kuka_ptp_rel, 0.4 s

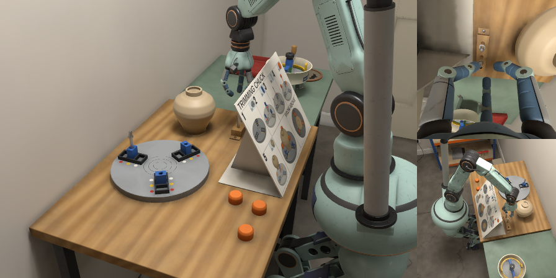R joints 28 10 112 7 48 -10, 360 -194 150, 1 1 -100, 92 -39 0, 30, tips 0 -23 147, 20 12 147, -20 12 146. Torso joints 198. Base. Camera -48 1036 766, 33 -78 -53, -92 -39 0

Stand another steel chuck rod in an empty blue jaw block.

PTP_REL {A1 2.39, A2 2.11, A3 2.18, A4 0.97, A5 -4.21, A6 -2.25}
GRIP(29.4)
